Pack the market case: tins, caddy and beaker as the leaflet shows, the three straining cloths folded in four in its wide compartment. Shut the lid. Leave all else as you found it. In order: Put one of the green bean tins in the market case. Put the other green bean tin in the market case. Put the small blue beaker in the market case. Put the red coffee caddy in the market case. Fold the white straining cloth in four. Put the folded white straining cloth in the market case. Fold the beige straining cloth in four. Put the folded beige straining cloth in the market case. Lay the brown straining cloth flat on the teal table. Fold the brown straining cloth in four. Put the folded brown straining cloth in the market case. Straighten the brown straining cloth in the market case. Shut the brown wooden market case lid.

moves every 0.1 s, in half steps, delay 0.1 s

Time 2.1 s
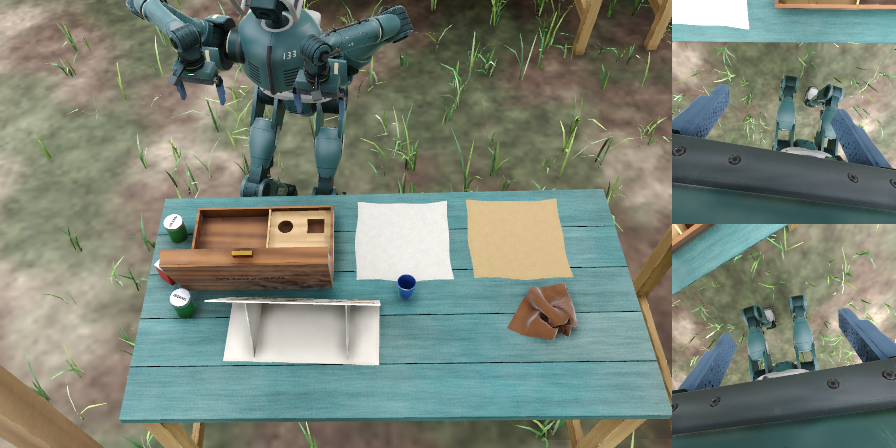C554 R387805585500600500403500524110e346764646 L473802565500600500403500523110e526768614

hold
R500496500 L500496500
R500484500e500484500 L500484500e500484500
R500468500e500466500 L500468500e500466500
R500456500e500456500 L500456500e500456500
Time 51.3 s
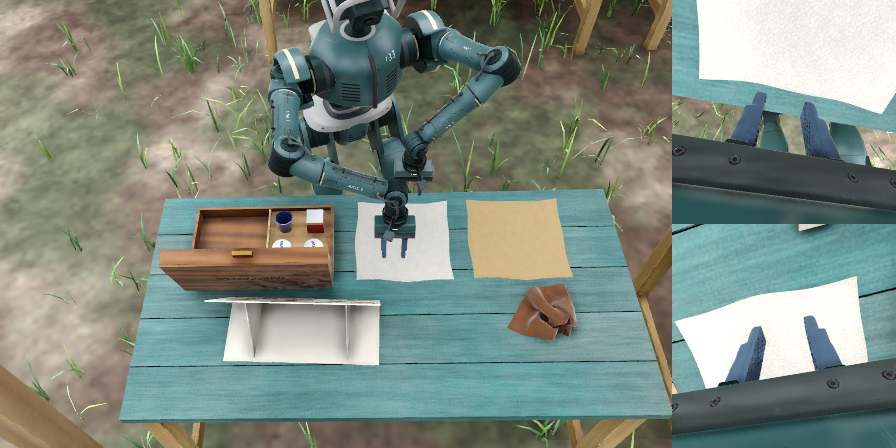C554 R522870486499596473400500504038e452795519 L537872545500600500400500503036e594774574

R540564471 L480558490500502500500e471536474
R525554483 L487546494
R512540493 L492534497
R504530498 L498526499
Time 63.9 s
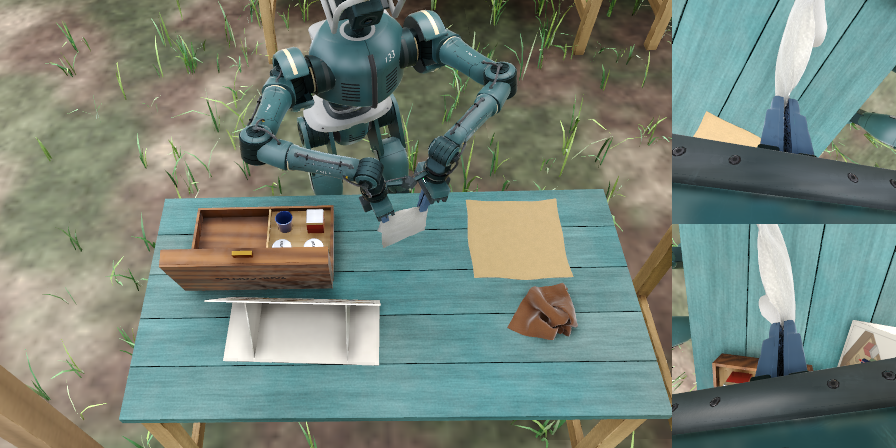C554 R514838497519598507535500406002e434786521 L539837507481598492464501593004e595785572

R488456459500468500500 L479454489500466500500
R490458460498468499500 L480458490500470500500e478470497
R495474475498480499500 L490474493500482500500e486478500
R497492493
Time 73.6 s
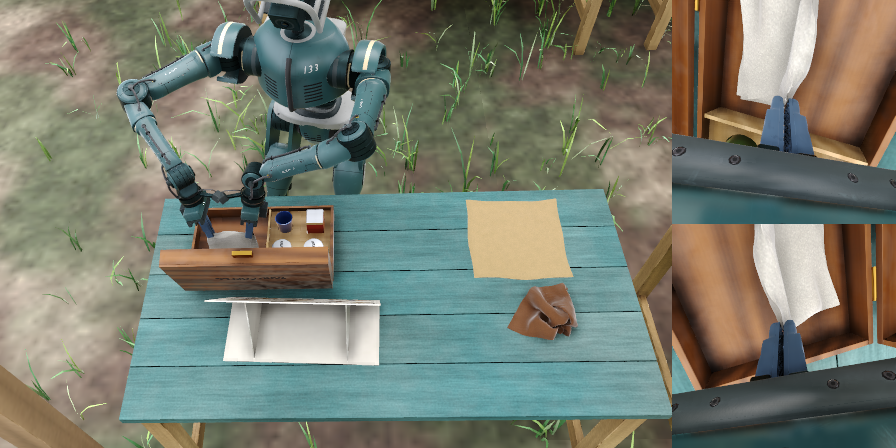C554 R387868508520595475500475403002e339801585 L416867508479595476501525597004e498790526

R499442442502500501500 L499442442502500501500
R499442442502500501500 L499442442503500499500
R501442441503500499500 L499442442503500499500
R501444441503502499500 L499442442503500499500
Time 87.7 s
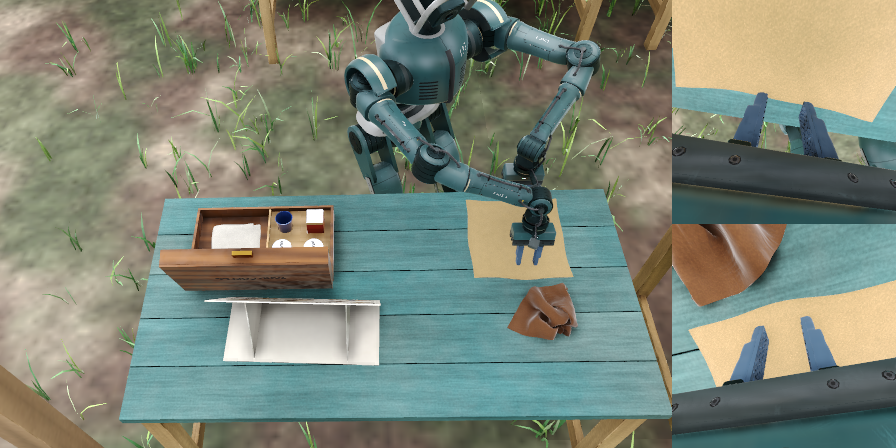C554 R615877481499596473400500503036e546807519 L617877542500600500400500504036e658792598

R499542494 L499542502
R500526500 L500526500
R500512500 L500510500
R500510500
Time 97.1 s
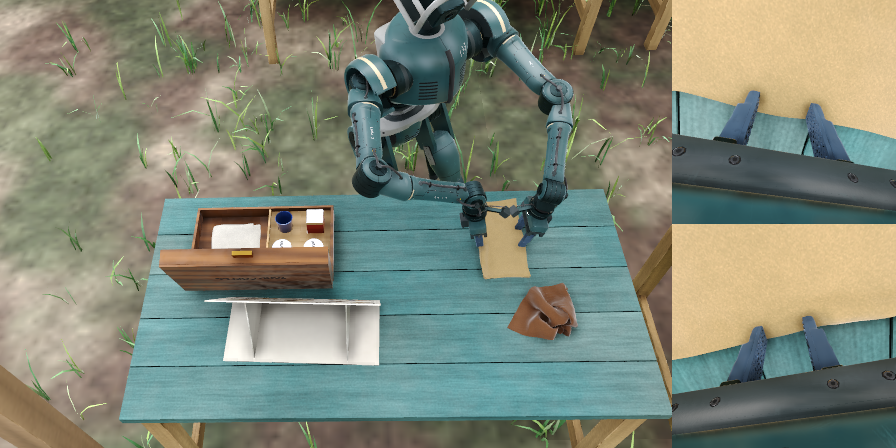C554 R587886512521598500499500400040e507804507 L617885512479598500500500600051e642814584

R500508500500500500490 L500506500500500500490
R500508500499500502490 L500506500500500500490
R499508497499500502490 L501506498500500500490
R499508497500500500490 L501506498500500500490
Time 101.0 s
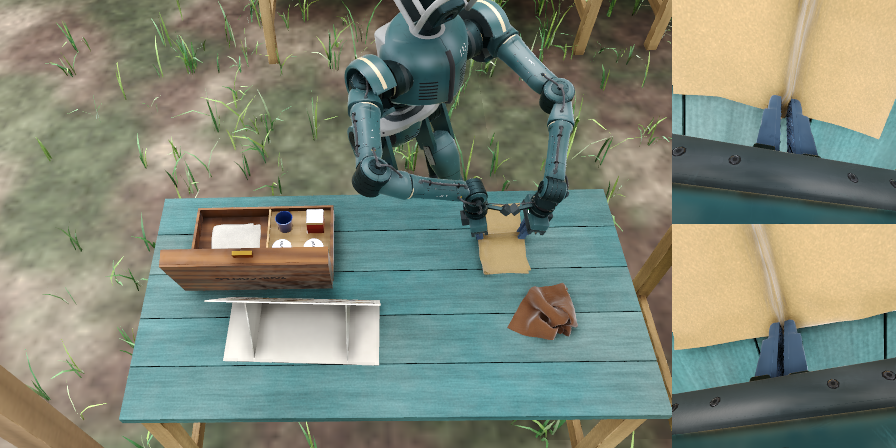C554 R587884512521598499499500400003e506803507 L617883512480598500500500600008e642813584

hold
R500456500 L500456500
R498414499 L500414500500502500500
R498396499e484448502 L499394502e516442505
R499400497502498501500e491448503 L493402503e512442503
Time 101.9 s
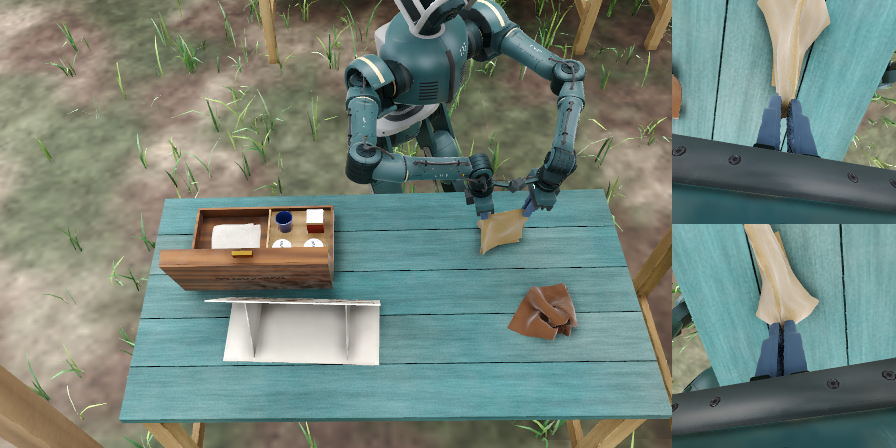C554 R587854510521598501504500400003e501790508 L615854513479598498495501600008e647797587

R496468488497466498500 L484466506498466499500
R496468488497466498500 L483468508498466499500e510470514
R495468485496466499500 L479470510497466498500
R495470482496466499500 L478470512497466498500
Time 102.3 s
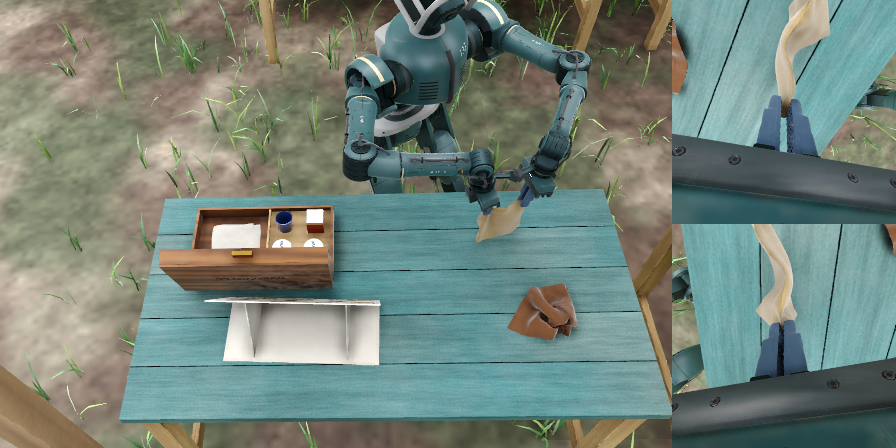C554 R586846507522598504528498404003e499788508 L611845515482598492472503596008e650791589

R495470482498466499500 L479468510497466501500
R494470484498466499500e499492502 L479468510497466501500
R495468482497466498500e501486503 L478468512498468499500
R495468482497466498500 L480470513498468499500
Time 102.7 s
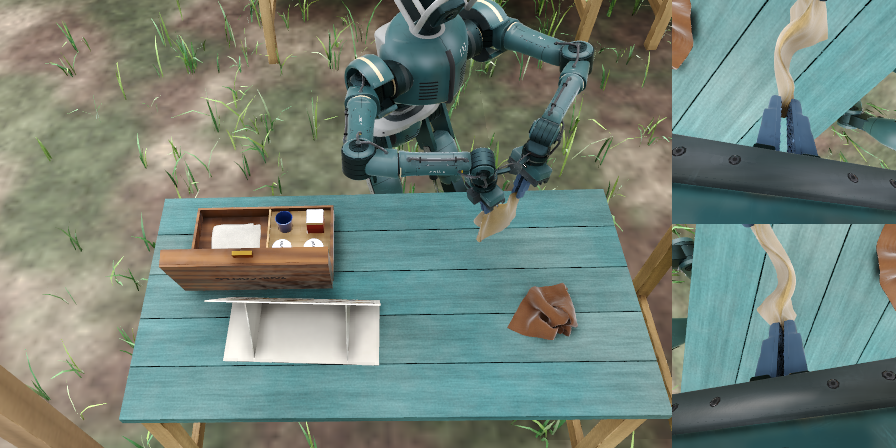C554 R584839504521597508551496414003e499787508 L606838518486598485448505585008e651785592

R495470482497464498500 L479468510498466499500
R492470483496464499500 L479468510497466498500e491462506
R492470483496466499500 L478470512497466498500
R494470484498468499500 L481472511498468499500
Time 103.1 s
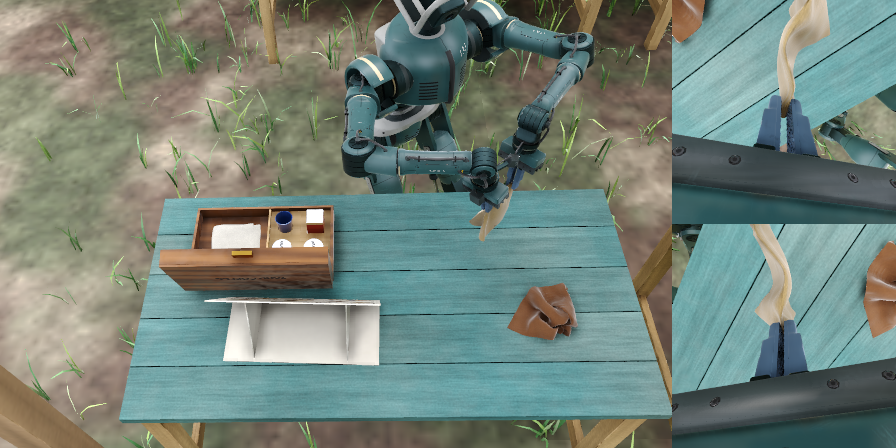C554 R583831499520597511574492433003e499785509 L601831521492598480426508567008e649776593

R498482489498480499500 L488482507500480500500
hold
R500500500
hold
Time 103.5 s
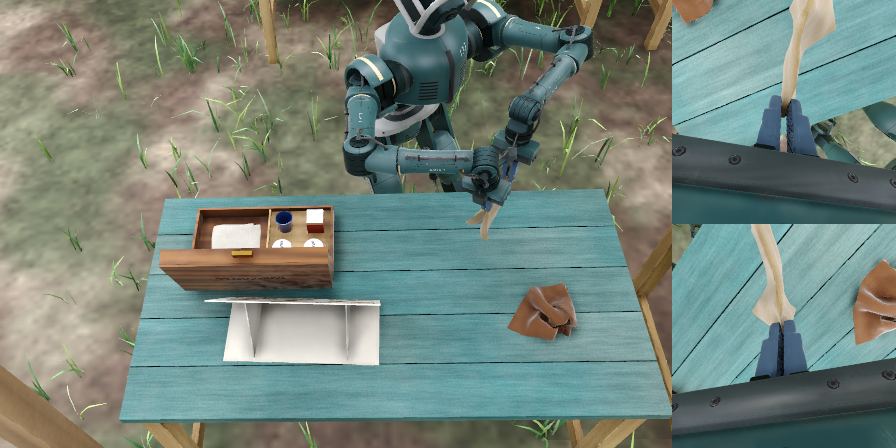C554 R582828497519597512582491443003e500784509 L599828522495598478419509557008e648774593

hold
hold
hold
hold
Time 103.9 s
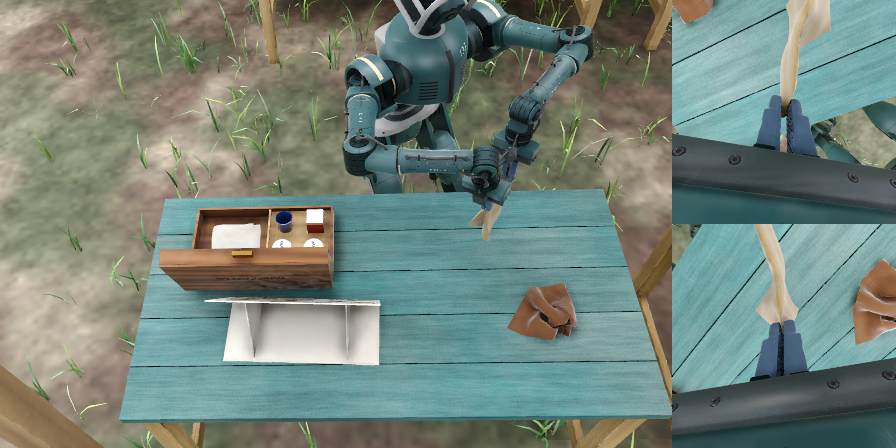C554 R582828498519598512581491443003e500784509 L599828522495598479419509558008e648774593

L500500500498500499500
hold
hold
hold
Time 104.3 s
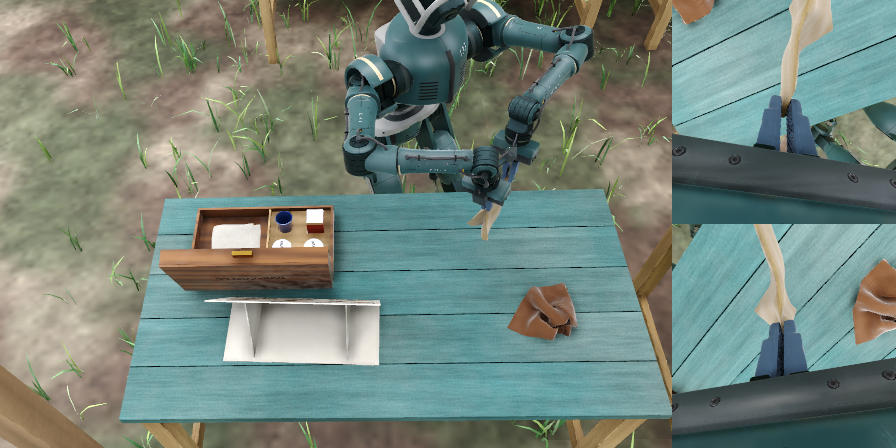C554 R582828498519598512581491443003e500784509 L599828522495597478419509558008e648774593

hold
hold
hold
hold
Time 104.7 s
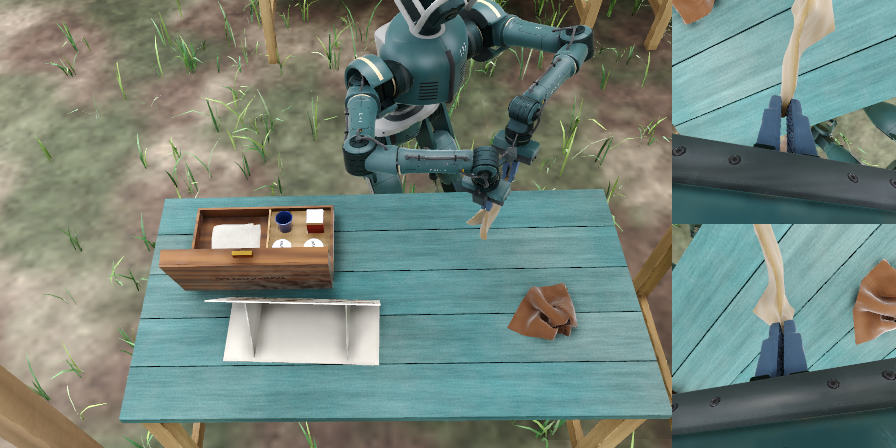C554 R582828498519598512581491443003e500784509 L599828522495597478419509558008e648774593

hold
hold
hold
hold
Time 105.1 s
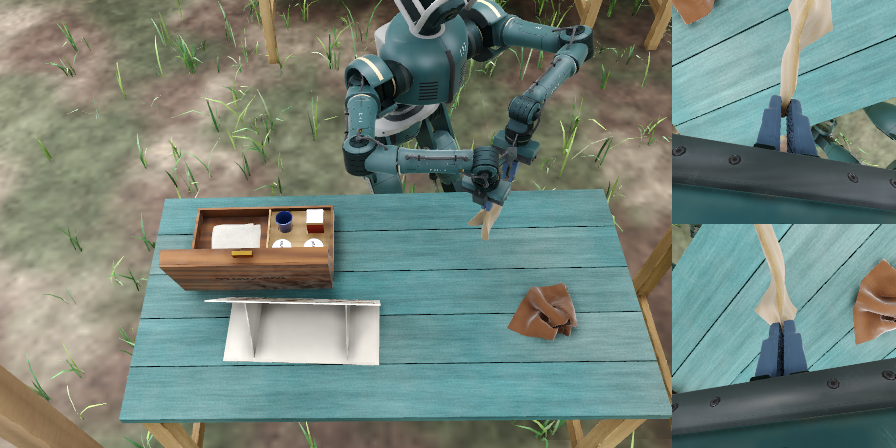C554 R582828498519598512581491443003e500784509 L599828522495597478419509558008e648774593

hold
hold
hold
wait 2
B500499497
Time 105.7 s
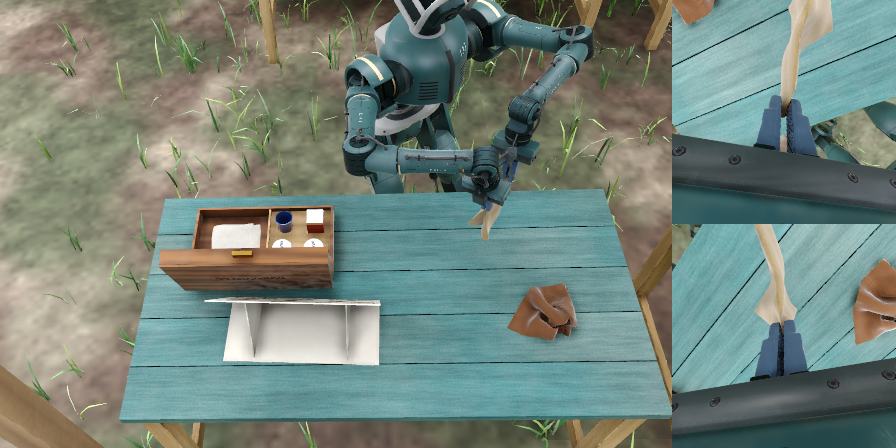C554 R582828498519598512581491443003e500784509 L599828522495597478419509558008e648774593

B500495491
B500491481
B499486471
B499482462
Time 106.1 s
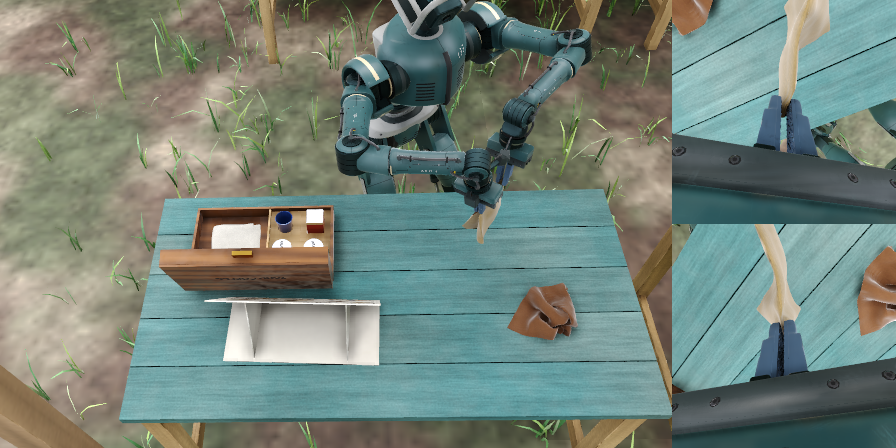C554 R575828495519598511579491439003e495784509 L593828518494597478421509561008e645774590

B499478454
B498474446
B498471440
B498469434
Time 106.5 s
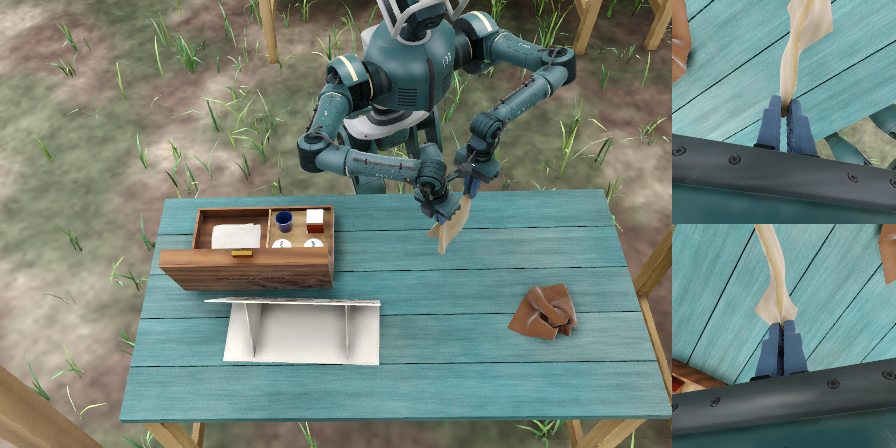C554 R541828486521598508568491427003e463784514 L563828506491597479433509573008e626774566

B497467429
B497465425
B497463423
B497462422
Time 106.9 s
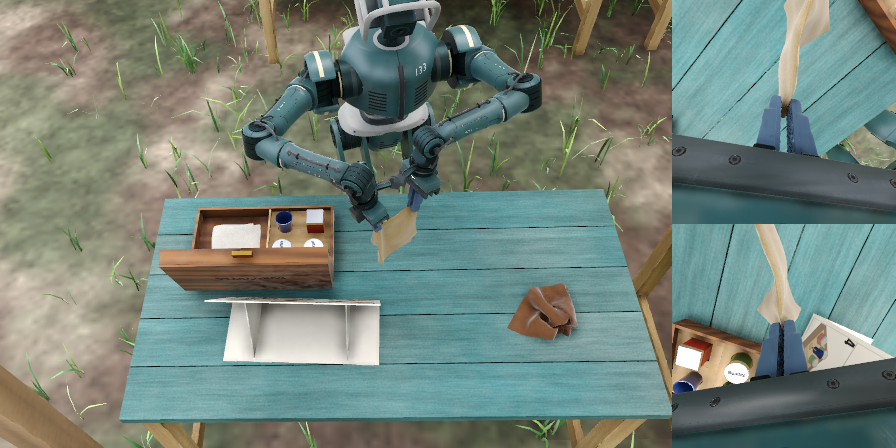C554 R496828484522597503549491414003e426784529 L522828498486597482451509587008e596774543

B496462421
B496463422
B497465425
B497467428
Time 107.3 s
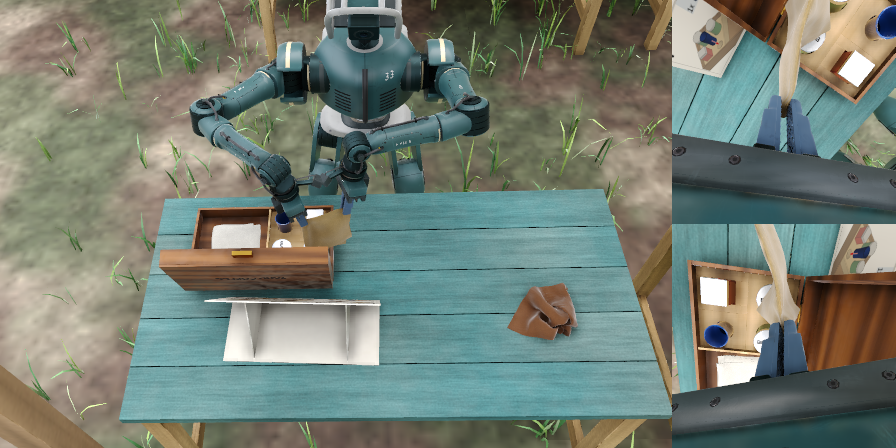C554 R455828491522597498530491405003e400784546 L483828500483597485470509595008e569774529

B498468432
B498470438
B498474445
B498478452
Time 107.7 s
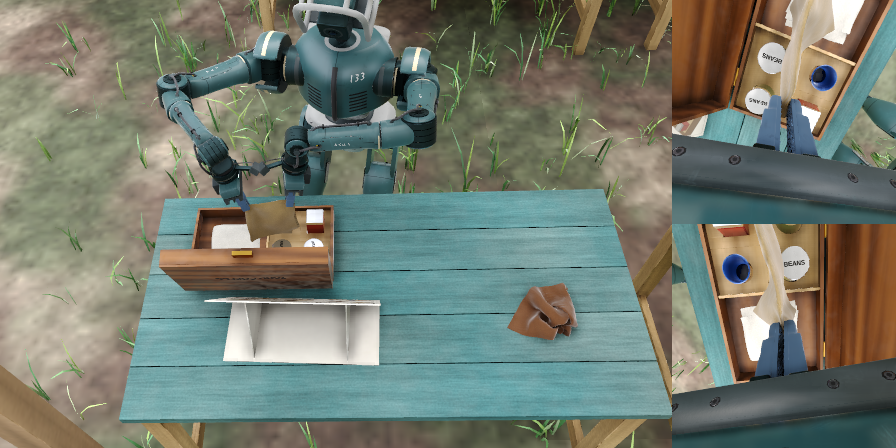C554 R414828507521597493509491401003e369784577 L443828510480597489491509599008e529774519

B499481460
B500485469
B500489478
B500494487
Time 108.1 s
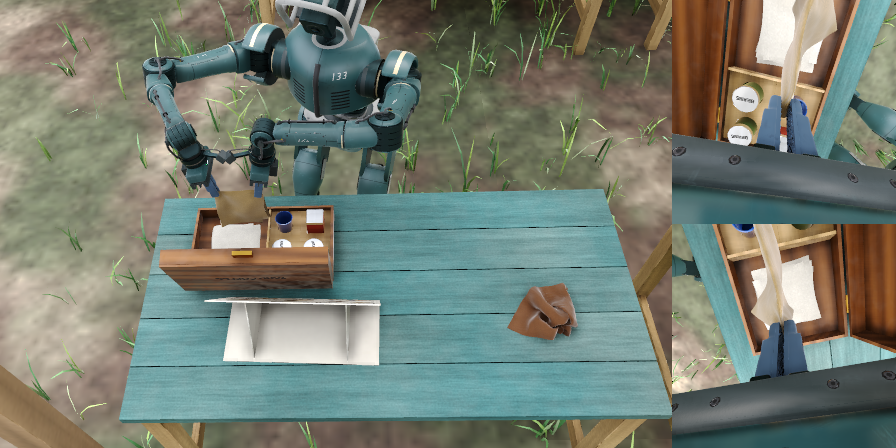C554 R397828517521597491500491400003e361784589 L427828517479597491501509600008e515774518

hold
hold
hold
R500500500
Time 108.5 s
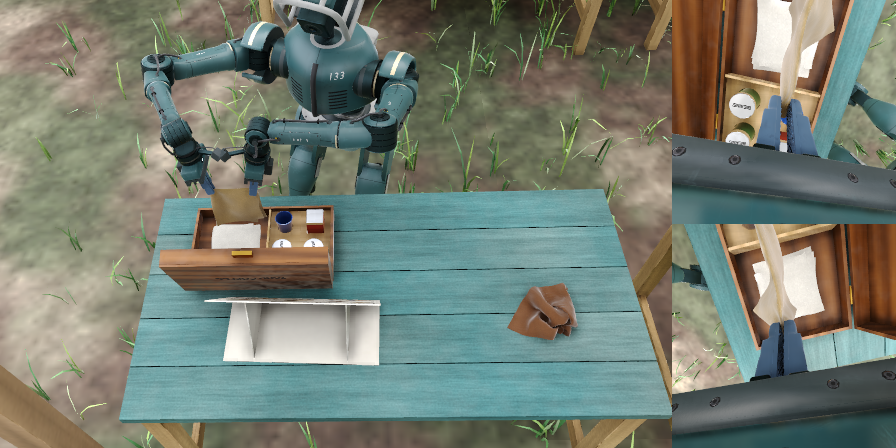C554 R396828518520598491498491400003e358784593 L425828518479597491502509600008e512774518

hold
hold
hold
hold
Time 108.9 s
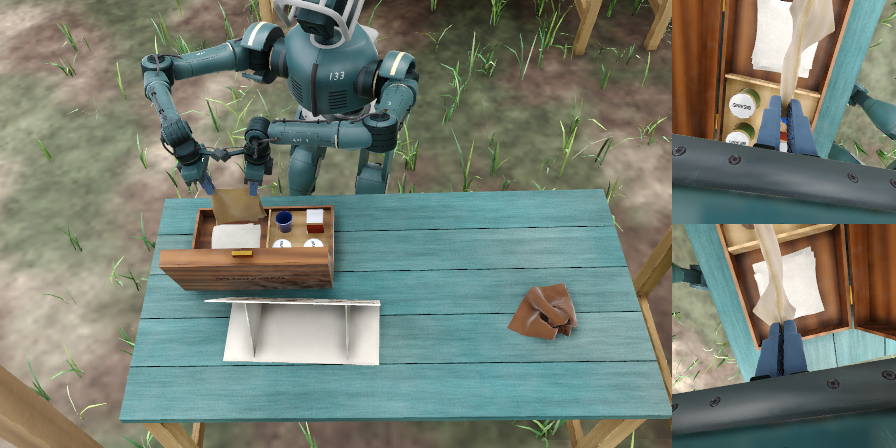C554 R396828518520598491498491400003e359784593 L425828518479597491502509600008e512774518

hold
hold
hold
hold
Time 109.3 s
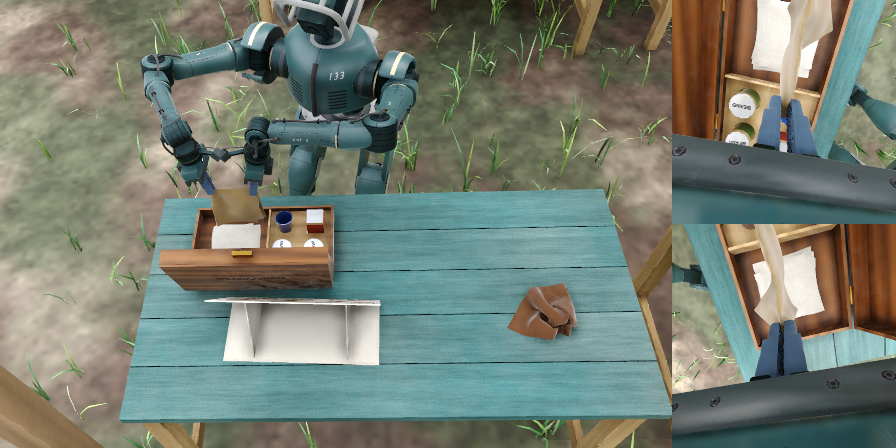C554 R396828518520598491498491400003e359784593 L425828518479597491502509600008e512774518

hold
hold
R488518459496500499500 L490518460496500499500
R479536419491500499500 L479534419493500500500
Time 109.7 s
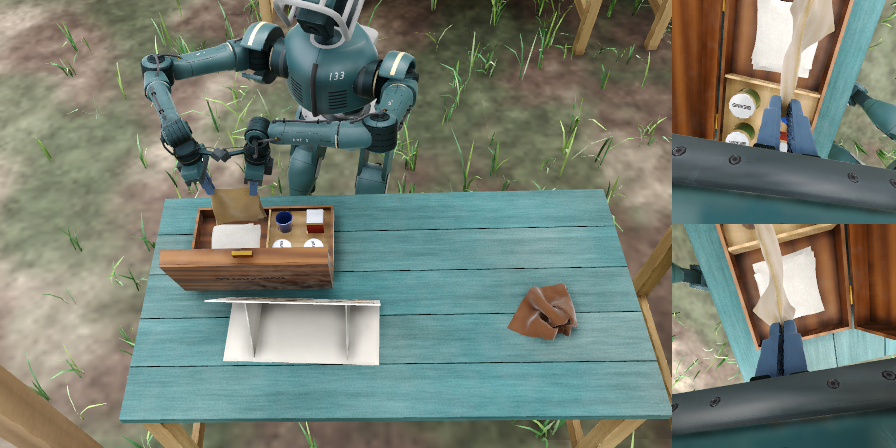C554 R395828517520597491498491400003e359784593 L425828517479597491502510599008e512774518

R476546401491500499500 L475544400491498499500
R476544401488500500500e541522441 L475542403490498501500e468530501
R476544405487500501500e547522440 L475542407487500501500e463530505
R476550413487500501500e548530445 L476548415489500502500e462536504
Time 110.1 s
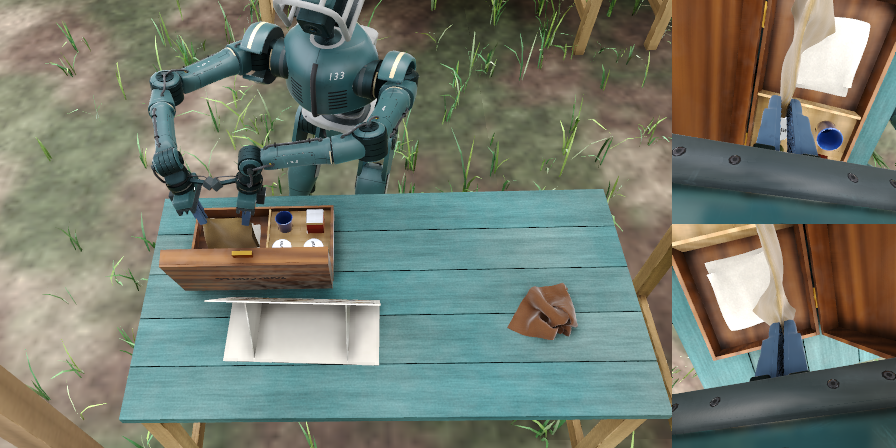C554 R390837497521596484499484401003e366790581 L419837496479597484501516599008e506781517

R482568450e524540470 L483566453493500500500
R491580496496500499500e490538508 L491578499
R497572534496500499500 L498572537497500501500
R500558555497500501500 L499556557497500501500
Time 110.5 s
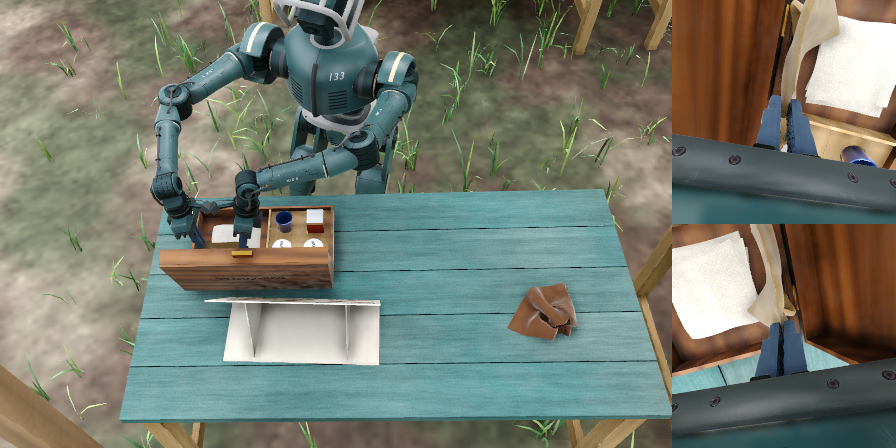C554 R387852490521596480499479402003e371797575 L416852490479596480501520598008e500789518

R500548562497500501500 L502548563497500501500
R501546565 L501546565497500501500
R501544565498500499500 L502546563e494504501
R502544563 L499546564e488504504
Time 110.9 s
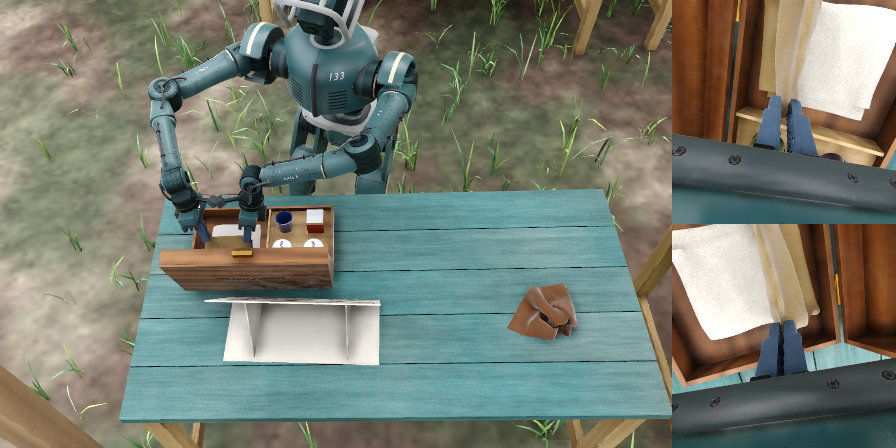C554 R387863503521595478499477403003e360801586 L416862503479595478501523597008e501792517

R500546562498500499500 L501546565498500499500
R500546562 L501546565497500501500
R501542558497500501500 L501542558497500501500
R501540550497500501500 L502538549497500501500
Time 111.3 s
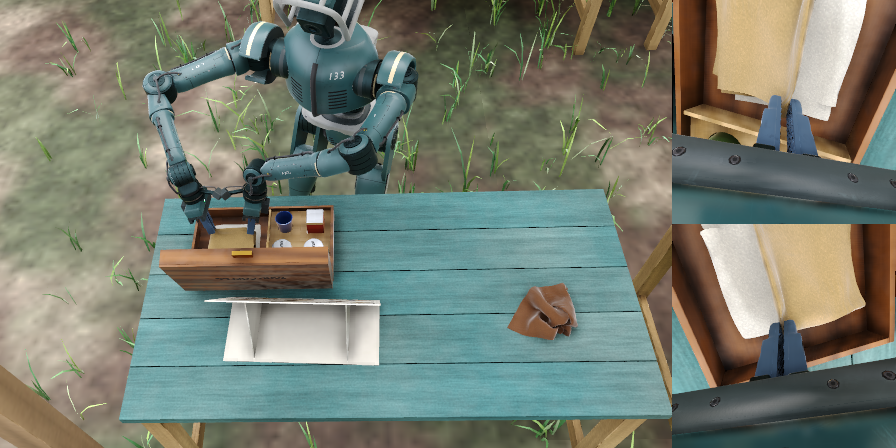C554 R387874518521595476499476403003e353805601 L416873518479595476501524597008e497795518

R500536540496500499500 L500536540496500499500
R499530531496500499500e489504531 L499530531496500499500
R499518516496500499500 L501518517
hold
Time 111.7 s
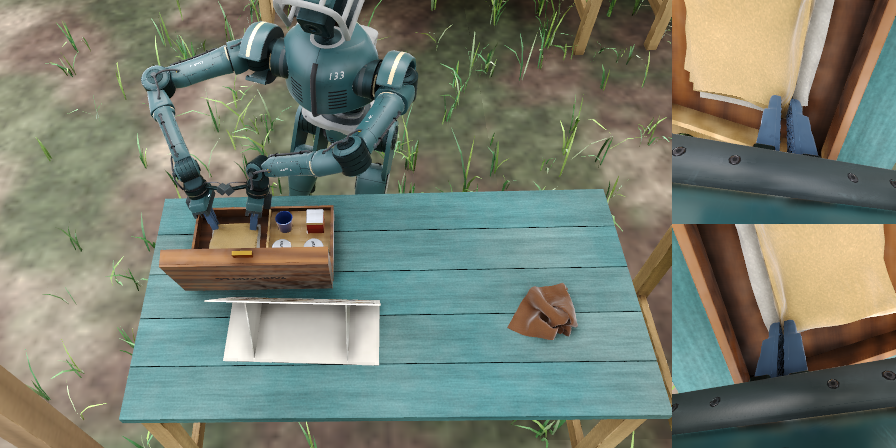C554 R387881525521594473499472404003e350807607 L416880525479594474501527596008e494798520

R500500500 L500500500500500500500
hold
R501494496 L499494494
R500470471502500501500 L499470468e509478497
R500446445 L499444442
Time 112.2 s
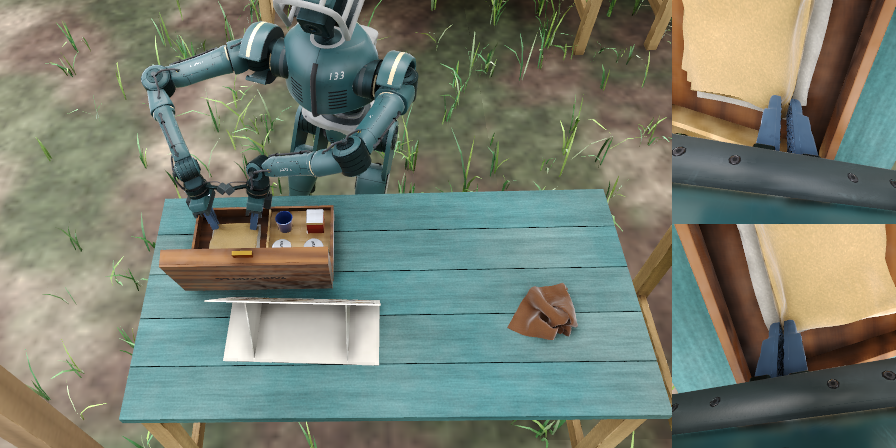C554 R387880525521594473499472404003e350807607 L416879525479594474501527596008e494797520

R500434433502500501500 L500430431
R500432431 L500430431
R500432431e526472445 L500432431502500501500
R500432431 L499432428503498499500
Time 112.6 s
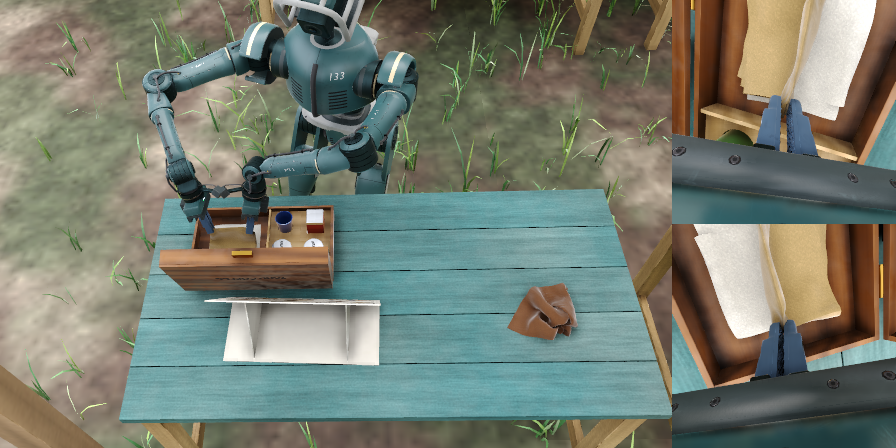C554 R387865510521594474500474404003e356802594 L416864509479594474501527596008e500790517

R499432428493502500500 L499432428503498499500
R499436428487502501500 L498436430504500501500
R499434428484500502500 L499434428506500502500
R500438431486500500500 L500440433506500499500
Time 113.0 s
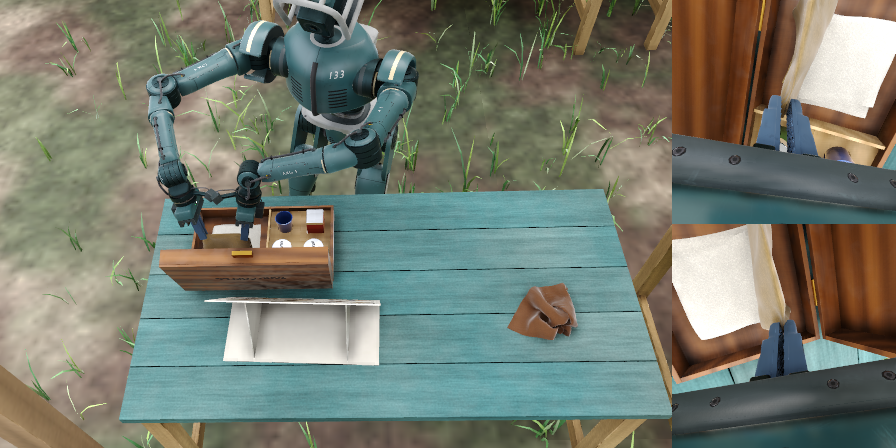C554 R387852496520593470499469405003e361798586 L416851496479595477500524597008e502787517

R500462457491500499500 L500464460503500499500
L499488487
R498498499
hold
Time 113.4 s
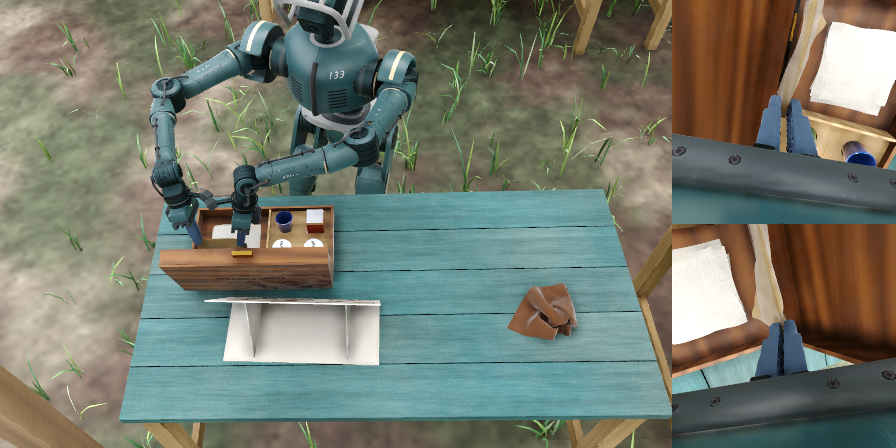C554 R387844487520591464500463407003e365796581 L416843486479596480500521598008e500787518

R500500500
hold
hold
hold
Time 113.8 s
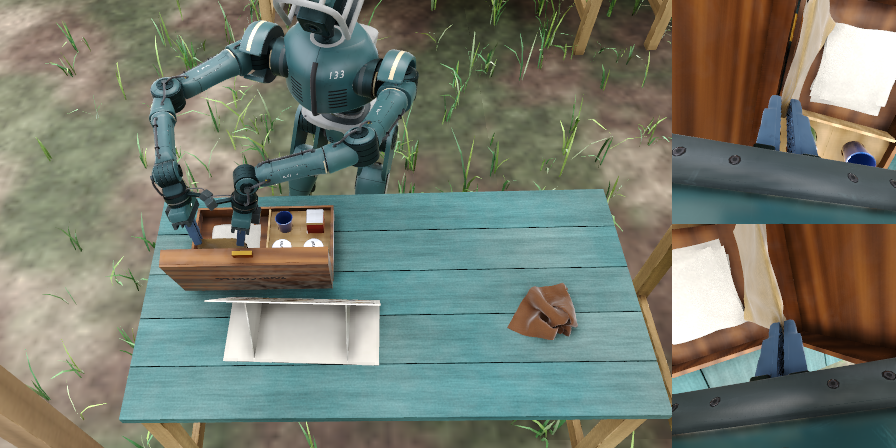C554 R387844487520591464499463407003e365796581 L416843486479596479500521598008e500786518

hold
hold
hold
hold
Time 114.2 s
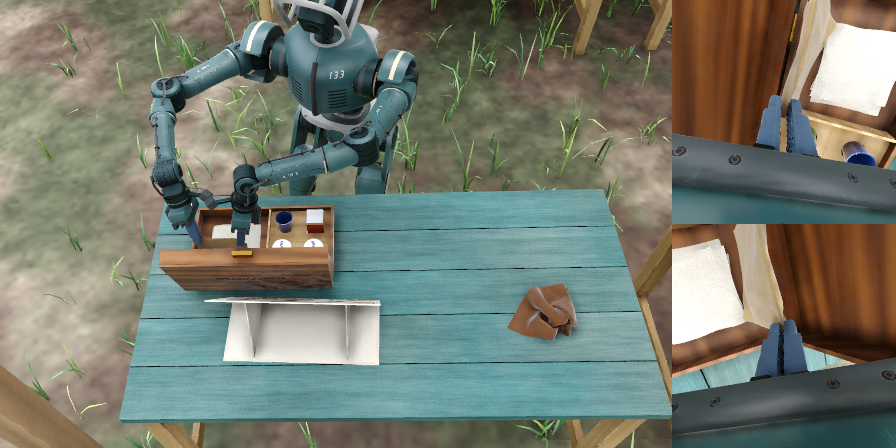C554 R387844487520591464499463407003e365796581 L416843486479596479500521598008e500786518

hold
hold
hold
hold
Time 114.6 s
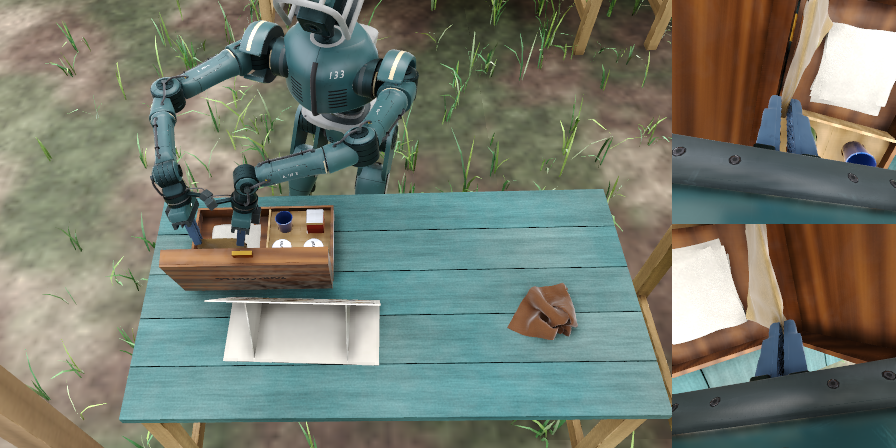C554 R387844487520591464499463407003e365796581 L416843486479596479500521598008e500786518

hold
hold
hold
hold
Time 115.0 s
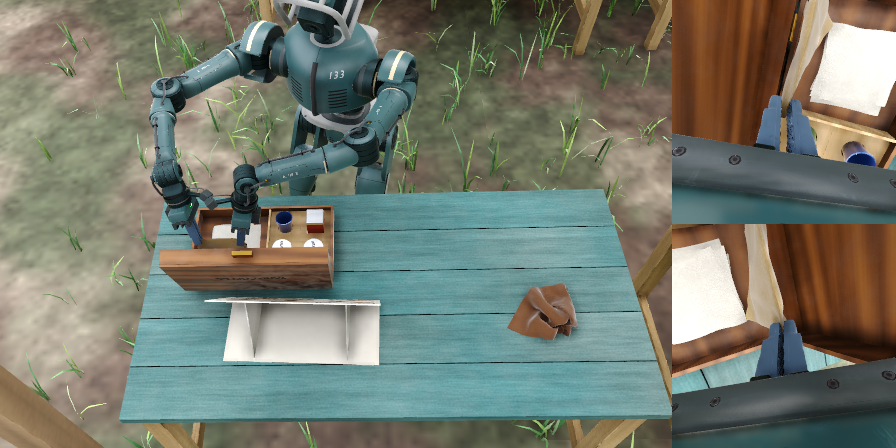C554 R387844487520591464499463407003e365796581 L416843486479596479500521598008e500786518

hold
hold
R500502500 L500504500
R500518507 L499522504
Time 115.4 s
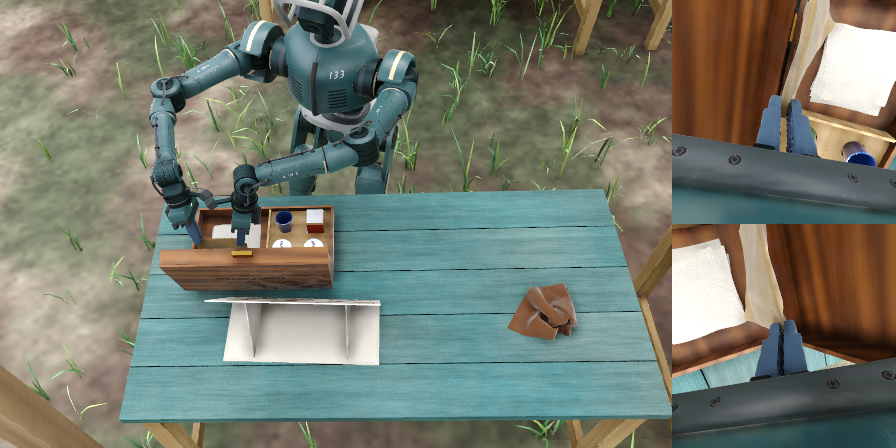C554 R387844487520591464499463407003e365796581 L416843486479596479500521598008e500786518

R501536517498500499500e485508519 L498542513
R500542533500500500500 L499550528e501512498
R500538548503500499500 L502550542
R502534556504500501500 L502550552
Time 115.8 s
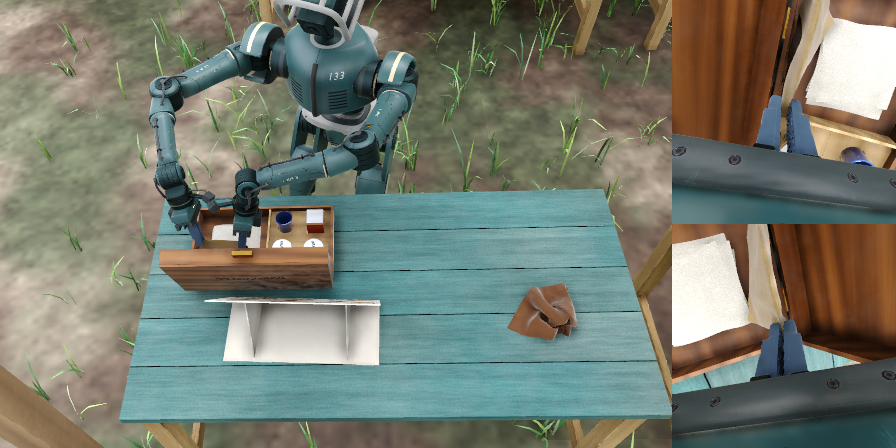C554 R387850490520591463499463407003e362798584 L416850490479596479500521598008e500789518

R501536558504500501500 L501554558498500499500
R499542557506500499500 L499554559
R498546558506500499500 L500550562
R501548558506500499500 L502548563497500501500e491506503
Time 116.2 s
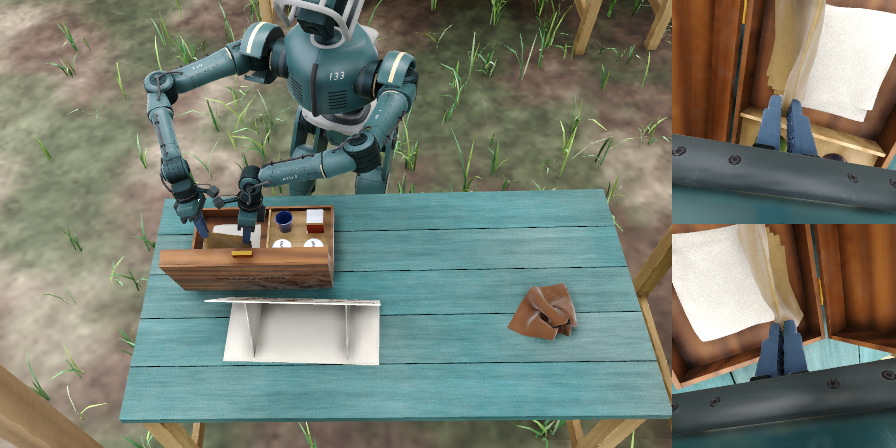C554 R387858503520592466499466406003e356800593 L416861502479595478500523597008e501792517

R501552558504500501500 L501546560e484504506
R500556555504500501500 L499542557496502499500
R501556550506500499500 L499542552496500499500
R500550543506500499500 L499536545496500499500
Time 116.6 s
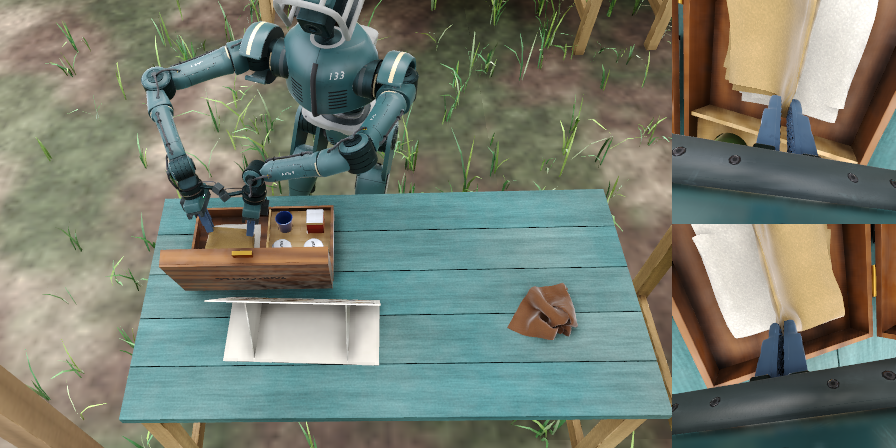C554 R387870515520593470499469405003e352804602 L416872515479595476501525597008e498794518

R500542536504500501500e495506516 L502530537496500499500
R500532526 L500524529
R501522520 L500518519
R501512510 L502508508
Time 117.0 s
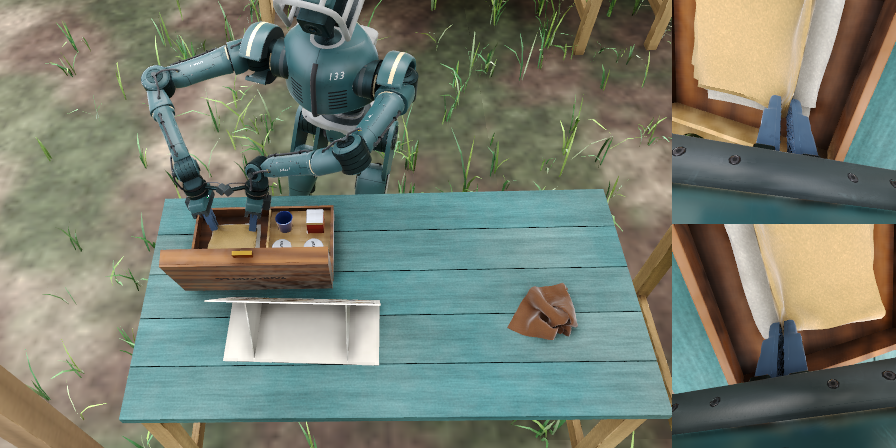C554 R387879524520594472499472404003e351807606 L416879523479594473500528596008e494797520

L501502503
R500500500
L500500500
R499500502500500500517 L500500500500500500512
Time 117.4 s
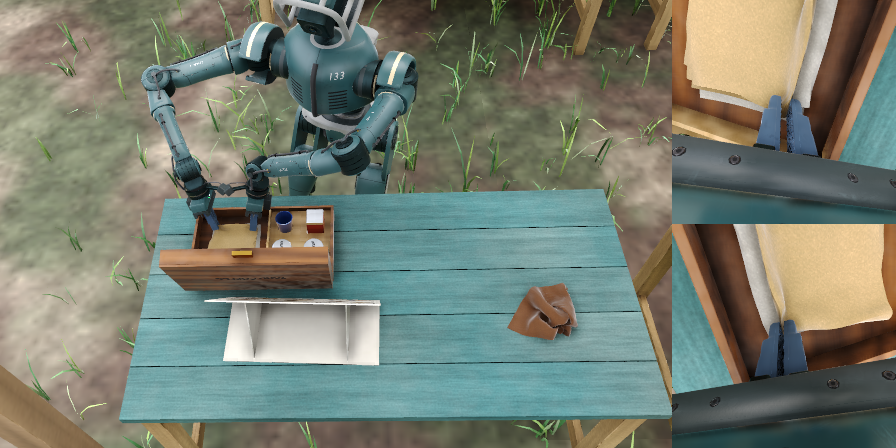C554 R387880525520594472499472404003e351807607 L416880524479594473501528596008e493797520

R501500503503500499500 L501500503
R500500507506500499500 L501500506502500501500
R500494512510500499500 L502498508506500502500
R499482516517500499500 L501494510509500501500
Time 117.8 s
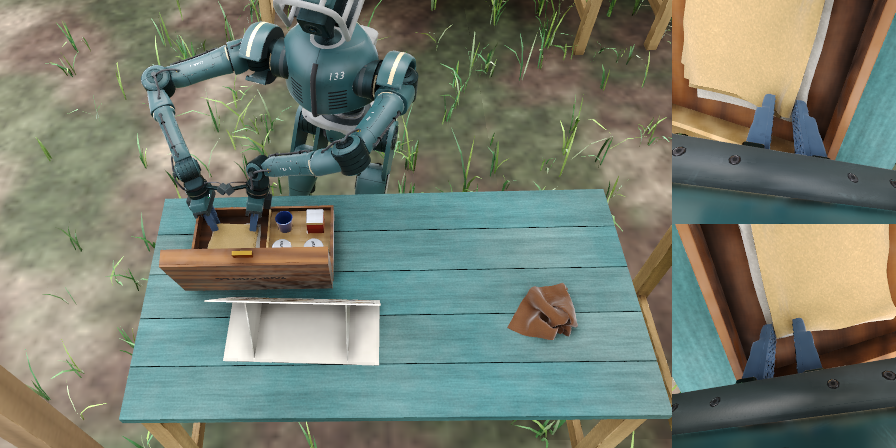C554 R387880526521595475499475403020e351807606 L416880525479594474501527596020e494797520

R503448509520500499500 L501474510513500499500
R506418502519504500500 L503452507517500499500
R513420494514524497500 L513436494519494500500e532468487
R523438491507548493500 L525434483516484501500
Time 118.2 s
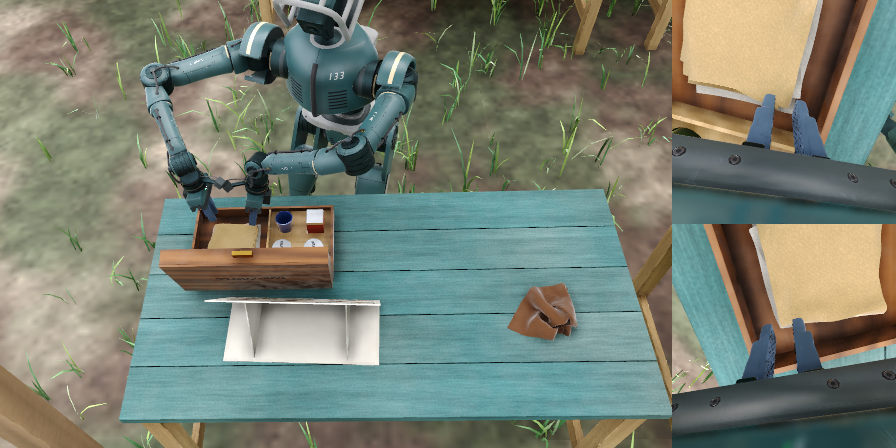C554 R388868527521597487496488401020e351802604 L417872527479596484500516599020e497795518

R528452487502560489500 L540438471512474500500
R530462486500564488500e502478497 L552446460509468501500
R534470484501566491500e503474495 L562456449509462501500
R539476485501566491500 L565464444507456500500
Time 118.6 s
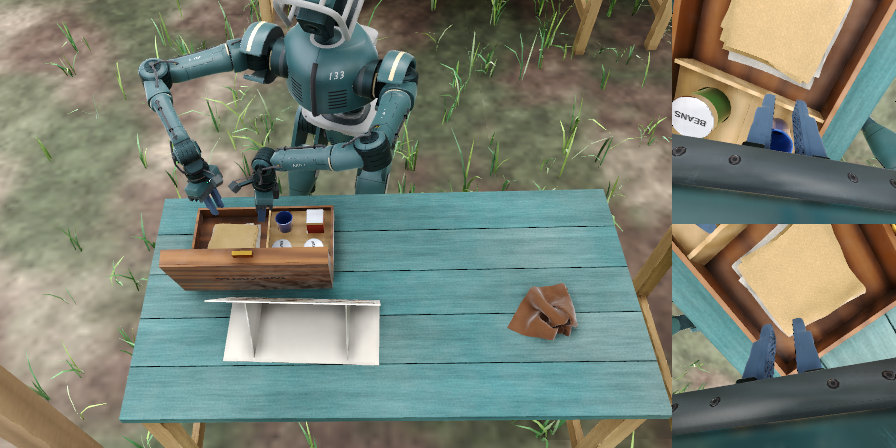C554 R395857524520596478446492416020e352796603 L428858518481597488476507597020e511787514

R543486482500564488500 L567476441507452500500e561484490
R545492482500564488500 L566482438507450500500e558484492
R547498483499566490500 L568494437507448500500e557494494
R544500483501562491500 L564500439507448500500e550500497
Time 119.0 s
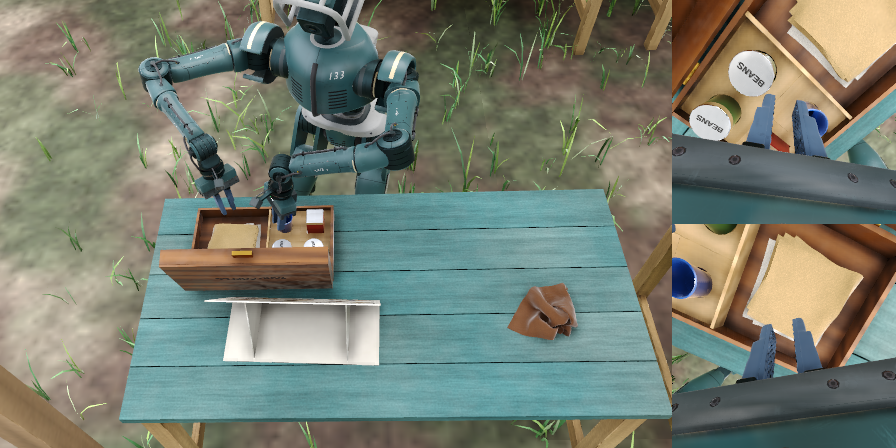C554 R404855521515594471416497445020e353794599 L441854506485598488446502584020e522785513

R527498489500538493500 L538500463506468499500
L513500487501488498500
hold
R499502502500500500500
